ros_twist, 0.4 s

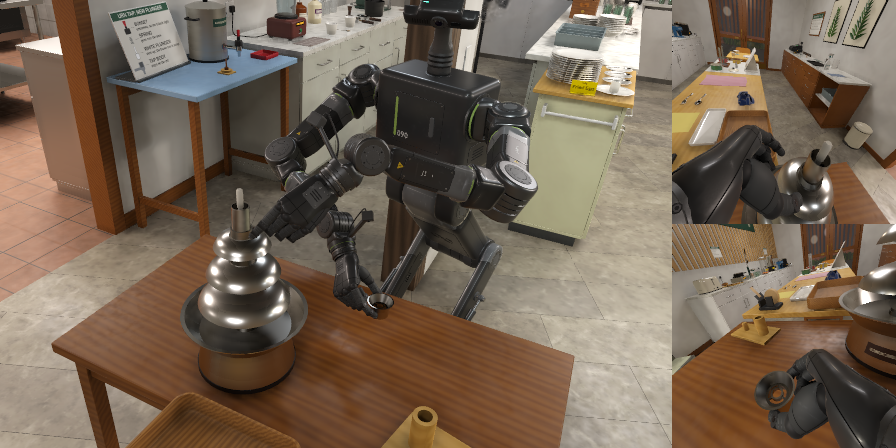R 451 196 74, -24 70 -67, 94 33 1, 23, tips 15 20 124, 15 71 125, 7 44 67, -10 40 59, -21 40 53. L 702 110 354, 24 -66 -71, -94 -35 0, 38, tips 15 -10 124, 15 -83 125, 7 -44 74, -10 -40 66, -22 -39 59. Base. Camera 1257 767 856, -65 -57 -50, -68 73 5

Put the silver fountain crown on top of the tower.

right_twist: {linear: {x: 0.097, y: -0.053, z: 0.195}, angular: {x: -0.01, y: 0.00, z: -0.29}}
right_gripper: {position: 0.009}
right_thumb: {thumb_x: 0.000, thumb_y: 0.000, thumb_z: 0.000}
right_index: {index_x: 0.000, index_y: 0.000, index_z: 0.000}
right_middle: {middle_x: 0.000, middle_y: 0.000, middle_z: -0.005}
right_ring: {ring_x: -0.002, ring_y: 0.002, ring_z: -0.004}
right_little: {little_x: -0.001, little_y: 0.002, little_z: -0.003}
left_twist: {linear: {x: -0.023, y: 0.203, z: 0.026}, angular: {x: 0.00, y: 0.00, z: 0.00}}
left_gripper: {position: 0.038}
left_thumb: {thumb_x: 0.000, thumb_y: 0.000, thumb_z: 0.000}
left_index: {index_x: 0.000, index_y: 0.000, index_z: 0.000}
left_middle: {middle_x: 0.000, middle_y: 0.000, middle_z: 0.000}
left_ring: {ring_x: 0.000, ring_y: 0.000, ring_z: 0.000}
left_little: {little_x: 0.000, little_y: 0.000, little_z: 0.000}
cmd_vel: {linear: {x: 0.000, y: 0.000}, angular: {z: 0.000}}
